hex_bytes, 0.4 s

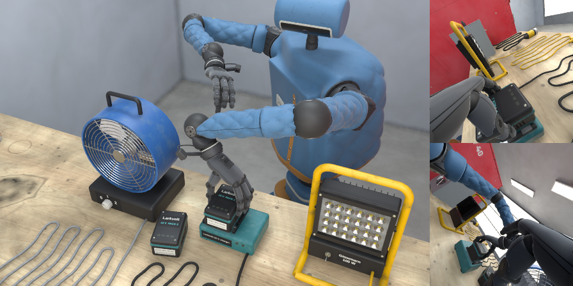R 3 707 1137, -7 74 -67, 26 -64 -72, 96, tips 17 -11 122, 29 104 124, 6 105 125, -18 105 121. L 3 839 858, -9 98 -18, -89 0 45, 70, tips 18 -5 124, 28 -91 125, 6 -92 125, -17 -91 121. Camera 943, -2 60 80, 100 3 0

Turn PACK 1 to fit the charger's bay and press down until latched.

8027FF7FC8008008000008008008008008008008008008008008008007DD8048668008008006CD800800800800800800800800800800800800
